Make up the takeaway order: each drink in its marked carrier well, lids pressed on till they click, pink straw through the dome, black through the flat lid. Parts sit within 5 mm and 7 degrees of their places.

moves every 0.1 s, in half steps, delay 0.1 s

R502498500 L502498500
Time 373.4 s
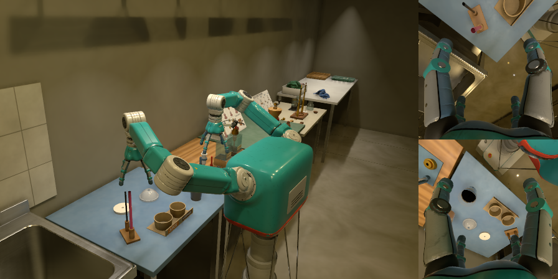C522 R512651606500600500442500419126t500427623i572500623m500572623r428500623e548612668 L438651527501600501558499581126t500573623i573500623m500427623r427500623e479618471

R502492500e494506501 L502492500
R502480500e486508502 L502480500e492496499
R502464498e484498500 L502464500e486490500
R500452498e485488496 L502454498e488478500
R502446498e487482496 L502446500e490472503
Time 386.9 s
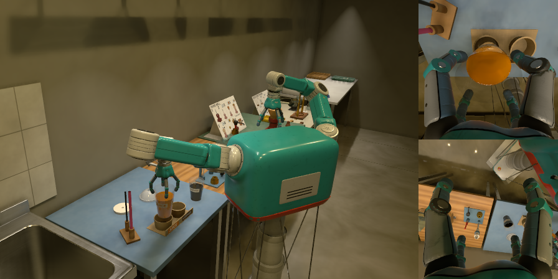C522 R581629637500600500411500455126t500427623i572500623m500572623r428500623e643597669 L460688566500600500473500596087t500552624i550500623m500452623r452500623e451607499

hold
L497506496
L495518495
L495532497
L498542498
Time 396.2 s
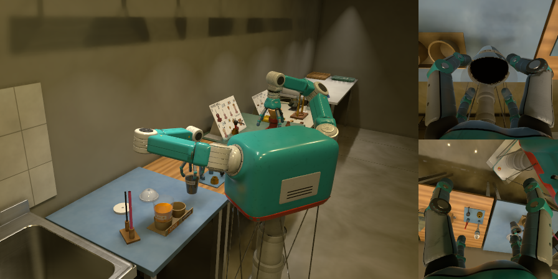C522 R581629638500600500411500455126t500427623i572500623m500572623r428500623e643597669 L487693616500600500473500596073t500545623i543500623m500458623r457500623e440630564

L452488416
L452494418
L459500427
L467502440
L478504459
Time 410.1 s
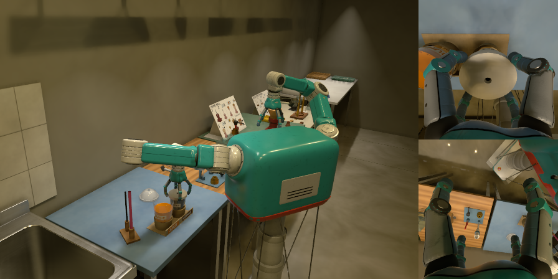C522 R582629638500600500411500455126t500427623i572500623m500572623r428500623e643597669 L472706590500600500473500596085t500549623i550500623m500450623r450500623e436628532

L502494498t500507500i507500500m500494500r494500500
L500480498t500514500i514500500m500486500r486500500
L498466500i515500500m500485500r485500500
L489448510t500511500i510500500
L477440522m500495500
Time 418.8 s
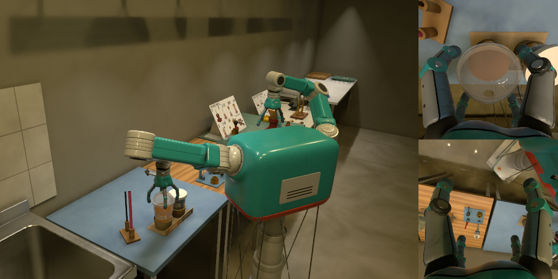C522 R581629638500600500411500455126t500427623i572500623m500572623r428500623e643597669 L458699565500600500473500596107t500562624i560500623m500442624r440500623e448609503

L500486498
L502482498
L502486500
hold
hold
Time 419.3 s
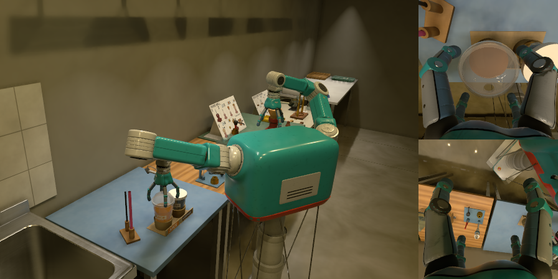C522 R582629637500600500411500455126t500427623i572500623m500572623r428500623e643597669 L458696565500600500473500596108t500561623i560500623m500440624r440500623e448608502

hold
Lt500494500i495500500m500504499r506500500
Lm500510499
L500498498i495500500r506500500
Lt500498500i495500500m500505500r506500500
Li495500500m500502500
Lt500498500i496500500
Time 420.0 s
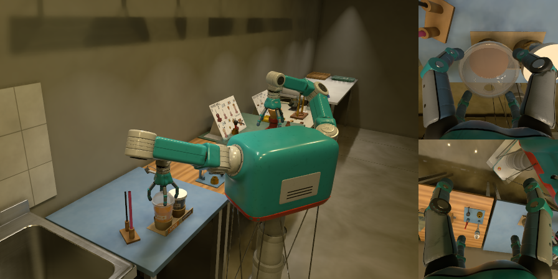C522 R581629638500600500411500455126t500427623i572500623m500572623r428500623e643597669 L458696565500600500473500596093t500555623i555500623m500449623r447500623e449608502

Lt500496500
Lt500499500m500502500r502500500
Lt500496500i492500500m500508500r508500500
Lt500498500i499500500m500500501r500500501
Lt500496500i495500500m500505500r505500500
Lt500496500i493500500m500506500r508500500
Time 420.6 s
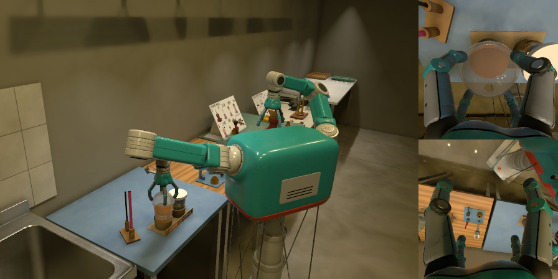C522 R582629638500600500410500455126t500427623i572500623m500572623r428500623e643597669 L458696565500600500473500596086t500552623i550500623m500452623r450500623e449608502

L500500500t500497500i494500500m500505500r507500500
L498504500t500498500i496500500m500502500r504500500
L496508501t500499500i497500500m500501500r503500500
L496510501i498500500m500501500r502500500
L498512500t500500501i499500500m500501500r502500500
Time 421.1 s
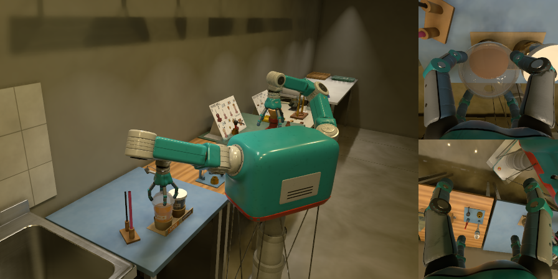C522 R582629637499600500411499455126t500427623i572500623m500572623r428500623e643597669 L458697565500600500473500596085t500551623i550500623m500452623r451500623e448608503

L498516500m500501500
L498516500m500500501
Lm500501501r502500501
Li499500501
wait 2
L498506498i498500500m500501500
L498496498t500499500i499500500r501500500
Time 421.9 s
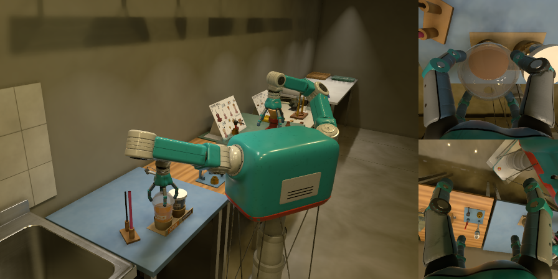C522 R582629637499600500411499455126t500427623i572500623m500572623r428500623e643597669 L458698565500600500473500596088t500552624i551500623m500451623r449500623e448609503

L498480498t500501500i501500500m500499500r499500500
L500462500t500503500i503500500m500497500r498500500
L502452500t500502500m500496500r497500500
L502452498
L500470498
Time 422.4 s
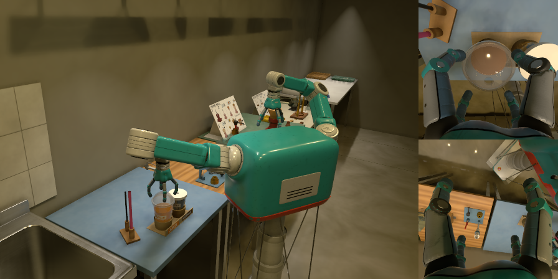C522 R582629638500600500410500455126t500427623i572500623m500572623r428500623e643597669 L458691565500600500473500596092t500554624i553500623m500448623r448500623e450606501

hold
L500496500
hold
L500496498t500495499i495500500m500505500r505500500
L497486496t500487499i487500500m500513500r513500500
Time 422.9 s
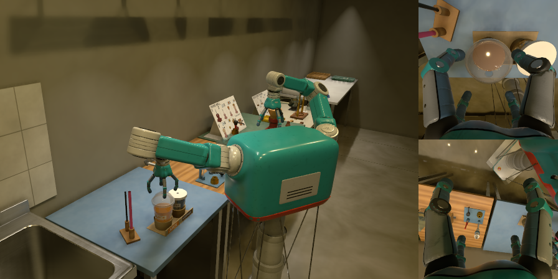C522 R581629638500600500411500455126t500427623i572500623m500572623r428500623e643597669 L458687565500600500473500596093t500554624i554500623m500447623r446500623e452605499

L493474493m500513500r513500500
L479458481i488500500m500512500r512500500
L465446467t500496500i488500500m500512500r512500500
L453446452t500489500i488500500m500512500r512500500
L442452446t500489500i488500500m500512500r512500500e548484455
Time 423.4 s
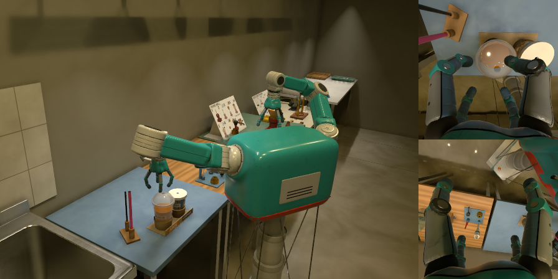C522 R581629638500600500411500455126t500427623i572500623m500572623r428500623e643597669 L453679561500600500473500596064t500541623i538500623m500463623r462500623e458601493

L435460441500500498500t500488500i488500500m500512500r512500500
L433464441t500489500i489500500m500511500r511500500
L437474442t500489500i495500500m500505500r505500500
L446486449t500495500i495500500m500504500r505500500
L458494462t500499500i498500500m500501500r501500500
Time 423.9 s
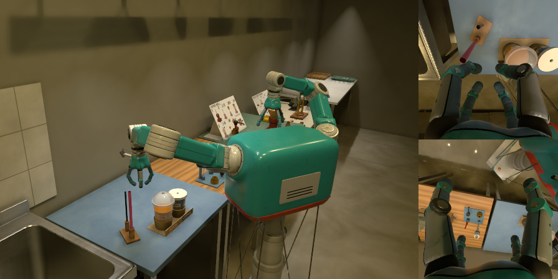C522 R581629637500600500411500455126t500427623i572500623m500572623r428500623e643597669 L436669546500600501473500596031t500523623i522500623m500479623r478500623e469597484

L475500477t500497499i493500498m500507498r507500498
L488500490t500498500i499500500m500501500r501500500
Lt500497499i496500498m500504498r504500498
Lt500500501i501500501m500498501r499500501
hold
Li502500501
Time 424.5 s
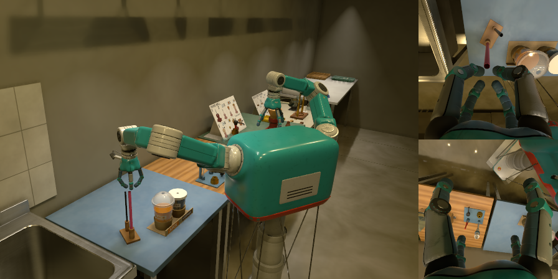C522 R582629637500600500410500455126t500427623i572500623m500572623r428500623e643597669 L429668540500600500473500596024t500519623i518500623m500482623r482500623e470597483

hold
hold
L502498502
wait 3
L494508499
L488520500
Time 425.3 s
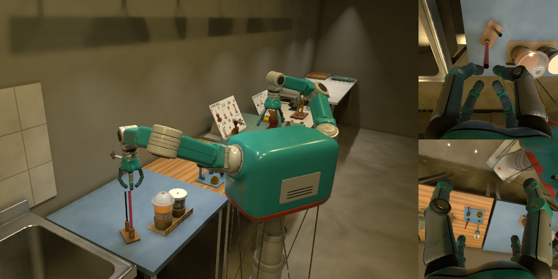C522 R581629637500600500411500455126t500427623i572500623m500572623r428500623e643597669 L430668540500600500473500596025t500519624i519500623m500481623r481500623e470597483

L488536502
L492546501e481512509
L498540498
L500526500
hold
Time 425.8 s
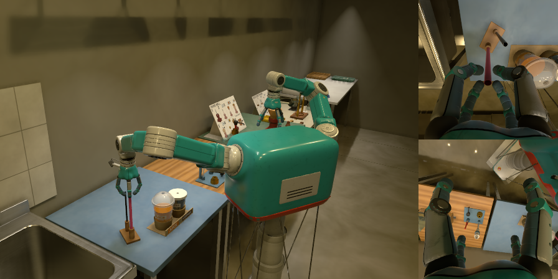C522 R581629638500600500411500455126t500427623i572500623m500572623r428500623e643597669 L427678540500600500473500596025t500519624i519500623m500481623r481500623e466599485

hold
L500498498
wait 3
Lt500496501i497500500m500503500r503500500
hold
Lt500496500r503500500
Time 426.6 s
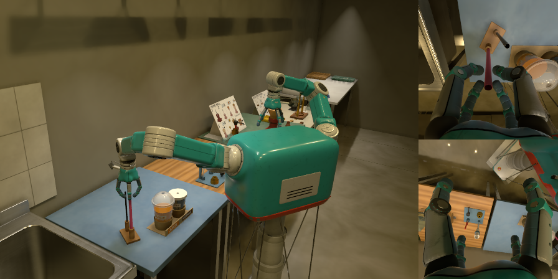C522 R581629638500600500410500455126t500427623i572500623m500572623r428500623e643597669 L427680540500600500473500596022t500517624i518500623m500482623r482500623e466599486

Lt500494499i497500500m500503500r503500500
Li497500500m500503500r503500500
Lt500496499i497500500m500504500r503500500
Li497500500m500504499r503500500
Li497500500m500505499r504500500
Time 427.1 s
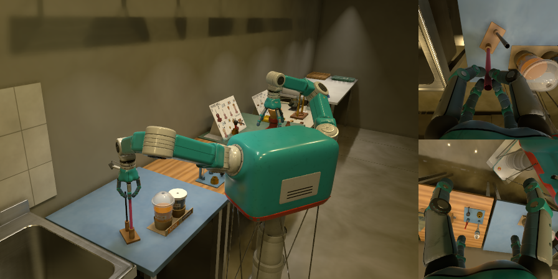C522 R581629637500600500411500455126t500427623i572500623m500572623r428500623e643597669 L427680540500600500473500596011t500511623i514500623m500486623r486500623e466599486

Li496500499m500505498r504500499
Li496500499m500505498r505500498
Lt500499500i495500499m500505498r506500498
Lt500498500i495500499m500505498r506500498
L502496500t500497499i495500498
L502484500
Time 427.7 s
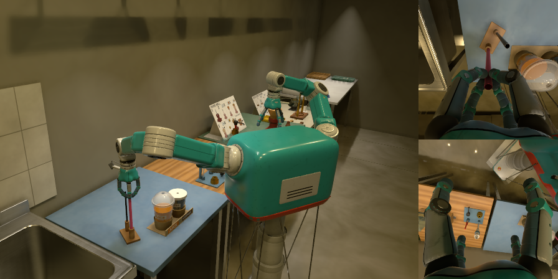C522 R581629637500600500411500455126t500427623i572500623m500572623r428500623e643597669 L427680540500600500473500596008t500511624i510500624m500489623r489500624e466599486

L500468500t500497498i495500497r505500497
L500444500
L504424499
L513410506
L522404515e509500493
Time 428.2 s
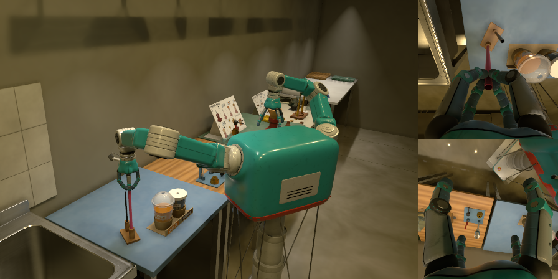C522 R581629637500600500410500455126t500427623i572500623m500572623r428500623e643597669 L428669541500600500473500596007t500510623i510500623m500489623r489500623e469598484

L534408527
L543416534
L550422537
L554426541
L561436548
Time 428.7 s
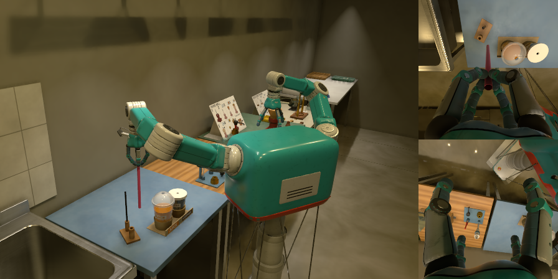C522 R581629637500600500410500455126t500427623i572500623m500572623r428500623e643597669 L437645549500600500473500596007t500510623i510500623m500489623r489500623e469597484

L566450553
L566474551
L561494548
L546502536
L527504522
